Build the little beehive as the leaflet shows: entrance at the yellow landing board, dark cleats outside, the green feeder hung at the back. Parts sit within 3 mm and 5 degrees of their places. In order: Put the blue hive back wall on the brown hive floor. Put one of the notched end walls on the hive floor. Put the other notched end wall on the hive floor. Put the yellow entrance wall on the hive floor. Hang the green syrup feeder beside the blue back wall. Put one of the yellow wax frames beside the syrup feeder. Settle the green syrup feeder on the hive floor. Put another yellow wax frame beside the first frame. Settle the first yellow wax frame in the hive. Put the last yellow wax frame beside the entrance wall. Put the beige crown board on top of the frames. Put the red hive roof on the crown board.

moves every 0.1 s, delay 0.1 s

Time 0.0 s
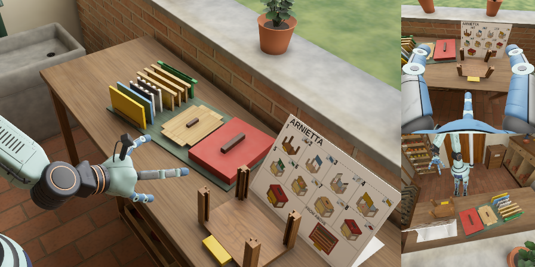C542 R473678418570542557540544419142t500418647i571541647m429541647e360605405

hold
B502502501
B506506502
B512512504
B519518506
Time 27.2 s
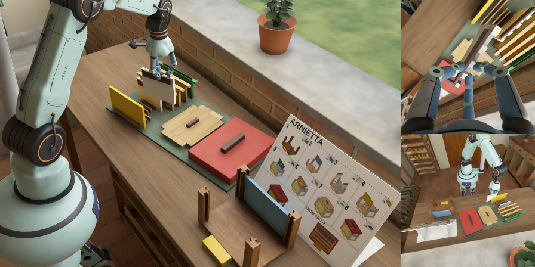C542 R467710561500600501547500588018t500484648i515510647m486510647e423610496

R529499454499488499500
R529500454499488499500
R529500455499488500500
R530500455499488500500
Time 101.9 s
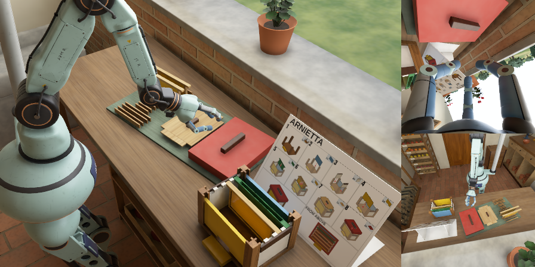C542 R507729530578559521540426555034t500475646i521513646m478513646e431611511

R479501551508493504500
R473501548506493510500
R471501544503494514500
R471501541500494517500
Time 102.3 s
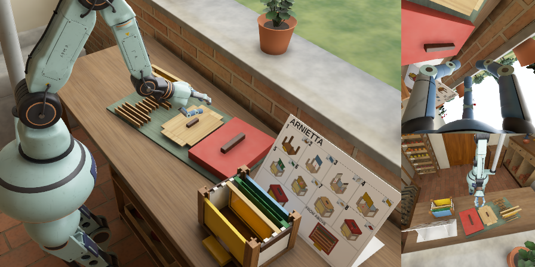C542 R497730552570563534542425551034t500475646i521513646m478513646e426609517

R472502541498494519500
R476502541497495519500
R479502543495496519500
R480502545494496519500
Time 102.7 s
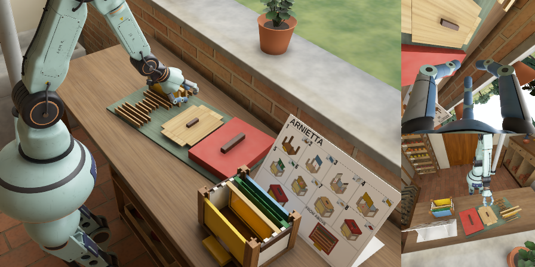C542 R485731570549579536556440556034t500475646i521513646m478513646e420607521

R480501548492496518500
R480501548491496517500
R479501550490497517500
R479502550489497516500
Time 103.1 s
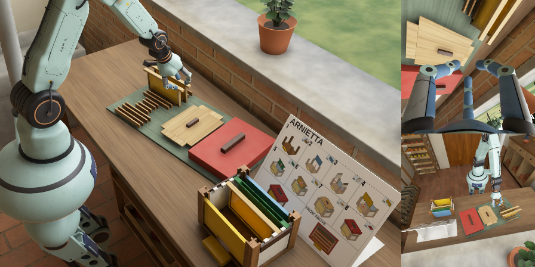C542 R476732590525593527566463565034t500475646i521513646m478513646e421611531

R480503549487498514500
R481506549486498512500
R480510550485499510500
R481518546489499506500
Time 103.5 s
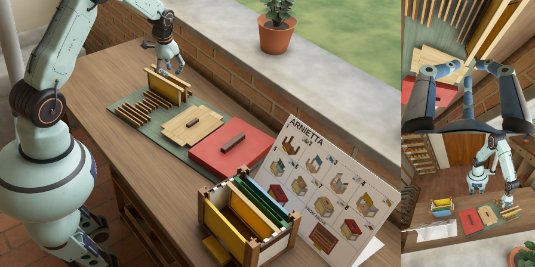C542 R467734611505600508569491572034t500475646i521513646m478513646e423625550

R483525540495500503500
R488527526499500501500
R495525512500500500500
R499516503
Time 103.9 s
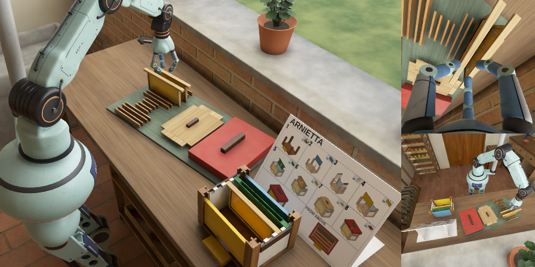C542 R460744625501600500569500572034t500475646i521513646m478513646e424638561

R500509500
hold
hold
hold
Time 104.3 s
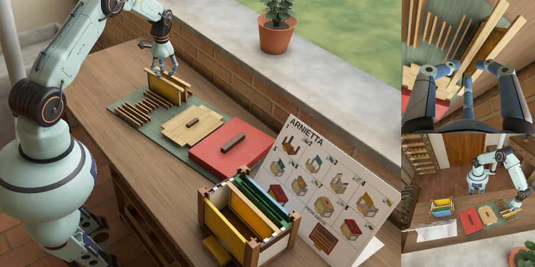C542 R460748626501600500569499572034t500475646i521513646m478513646e424639562

hold
hold
R500505500
R500510500
R500512500
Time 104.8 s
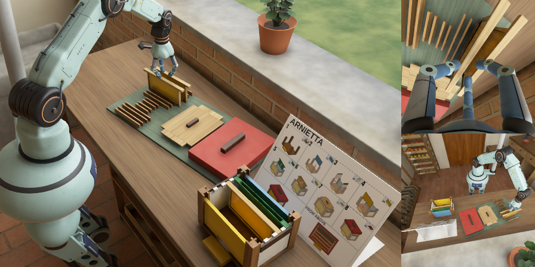C542 R460750626501600500569499572034t500475646i521513646m478513646e425640562

R500511500
R500508500
R500505500
R500504500
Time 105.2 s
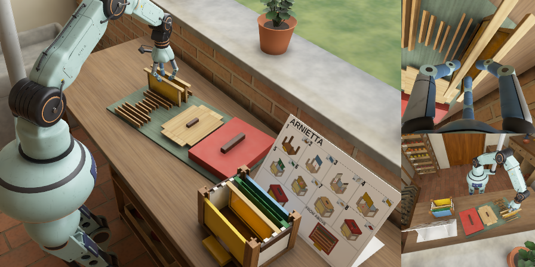C542 R460753626501600500569499572034t500475646i521513646m478513646e425642563

R500503500
hold
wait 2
Rt500512500i494496500m507496500
hold
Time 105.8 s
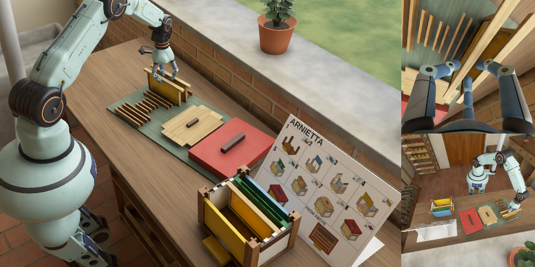C542 R460754626501600500569499572034t500475646i521513646m478513646e425642563

hold
Rt500507499i495496500m505496500
Rt500510498i493494499m507494499
Rt500513496i491491498m508492497
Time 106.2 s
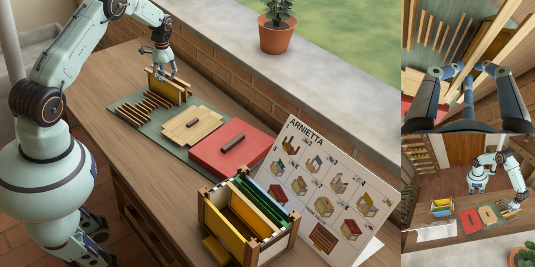C542 R460754626501600500569499572022t500483648i517511648m483511648e425642563

Rt500516494i490489496m509490495
Rt500517492i491487494m508488494
Rt500519489i494486493m507486493
hold
hold
